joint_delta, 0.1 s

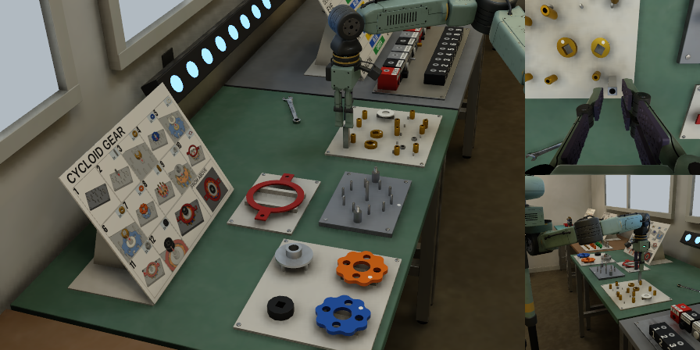R joints 83 104 -87 102 104 -91 37, 655 -252 86, 0 -1 -100, 28 96 -1, 25. Torso joints 569. Base. Camera 679 1383 912, 10 -85 -52, -99 -8 -6

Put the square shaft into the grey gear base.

R500485484508482514496500 B500500500
